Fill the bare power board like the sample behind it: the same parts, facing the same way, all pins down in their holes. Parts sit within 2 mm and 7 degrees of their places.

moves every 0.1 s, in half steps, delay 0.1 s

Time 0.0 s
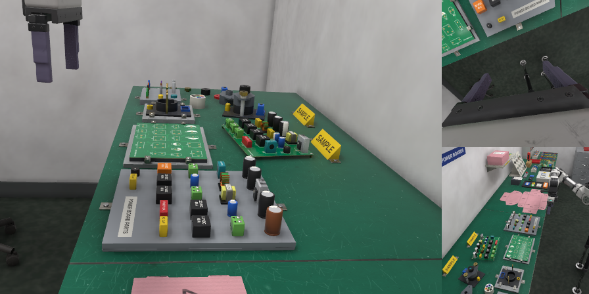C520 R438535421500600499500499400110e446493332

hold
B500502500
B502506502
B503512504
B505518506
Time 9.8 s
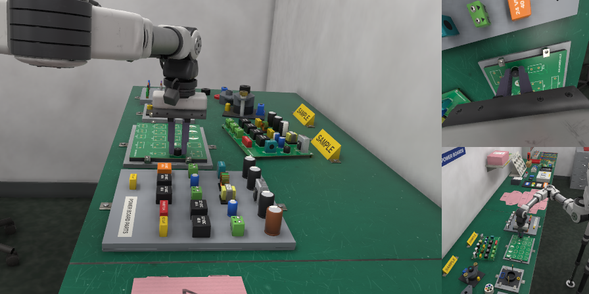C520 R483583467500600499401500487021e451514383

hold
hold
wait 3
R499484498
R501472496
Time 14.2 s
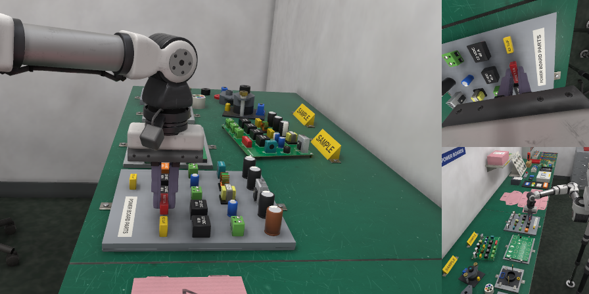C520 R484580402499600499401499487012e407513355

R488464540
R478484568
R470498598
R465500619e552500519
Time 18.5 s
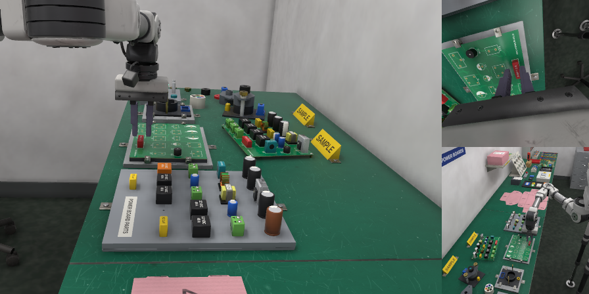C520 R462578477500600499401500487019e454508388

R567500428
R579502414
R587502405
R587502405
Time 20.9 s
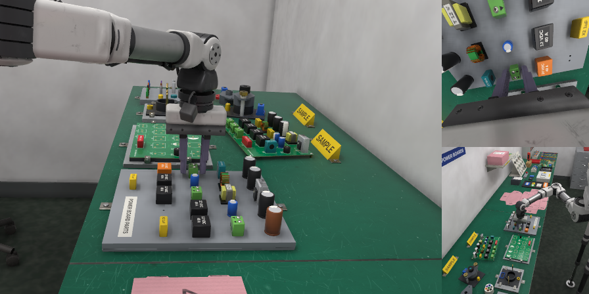C520 R493584443500600499401500487027e439512372

hold
hold
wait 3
R497484503e501498502
R493468511e501490502
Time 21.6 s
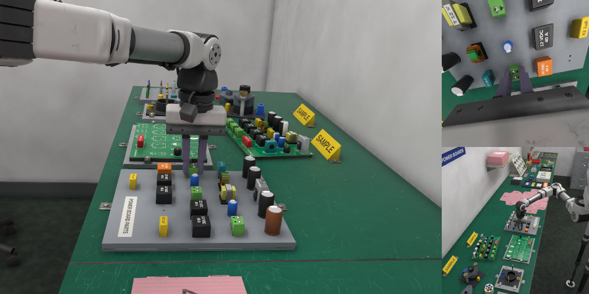C520 R493584443500600499401500487017e439512372

R481450527e504476507
R467444548e514470517
R453460570
R443482583
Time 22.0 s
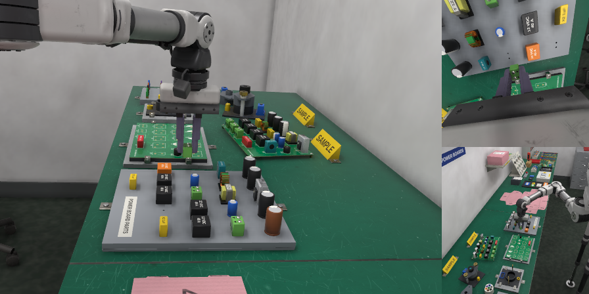C520 R488574450500600499401500487017e440509373

R438496589
R437498592
R437500592
R437502592
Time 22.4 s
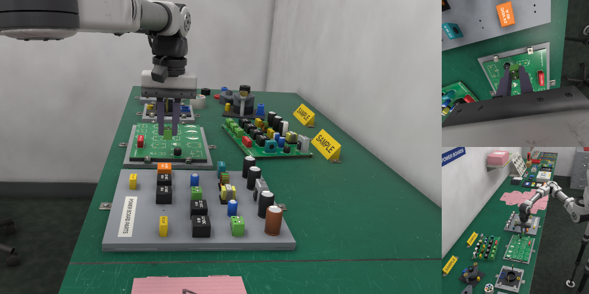C520 R476573468500600499401500487017e447506381

R436502590
R438502587
R447512576
R457522562
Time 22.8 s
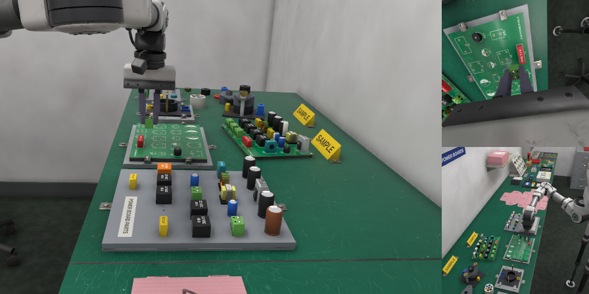C520 R463573486500600499401500487017e457505395

R473528540
R485526519
R496516506
hold
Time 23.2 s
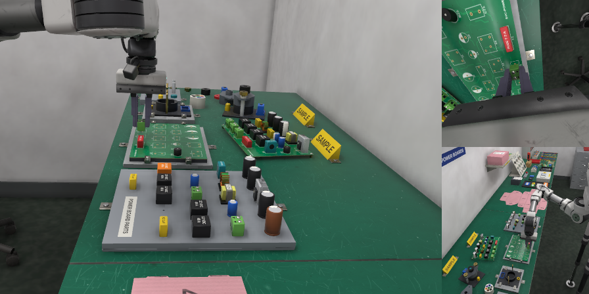C520 R458578493500600499401500487017e463506404

hold
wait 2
R500506500
R501510502
R501514502
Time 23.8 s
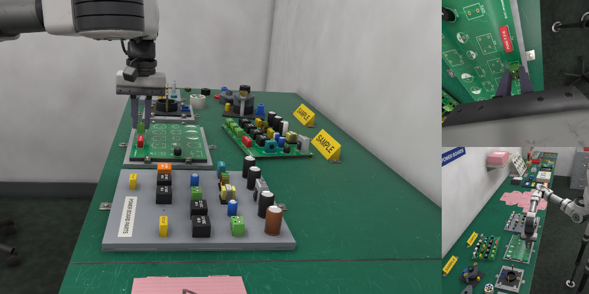C520 R458579493500600499401500487017e463507404

R500512500
R500512500
R500510500
R500508500
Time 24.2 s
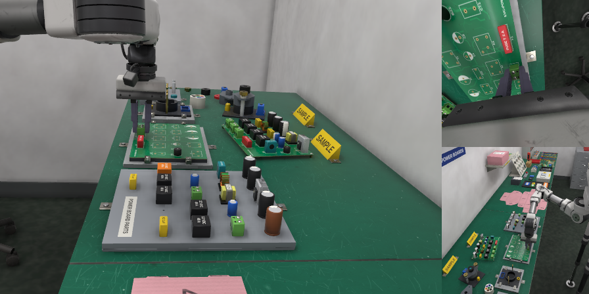C520 R458582494500600499401500487017e463508405

hold
hold
R500502500500498500510
R500502500500498500507
R500502500500500500500
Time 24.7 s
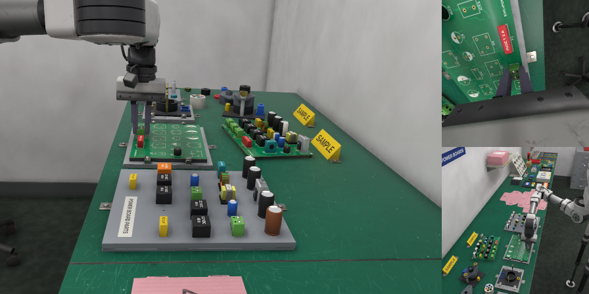C520 R458582494500600499401500486017e463509405

hold
hold
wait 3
R500484500
R502470499
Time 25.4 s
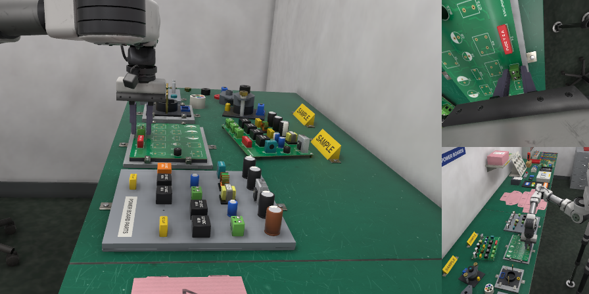C520 R458583494500600499401500487024e463509405

R503466495
R506474486
R516486465e482500464
R528496443500500500503
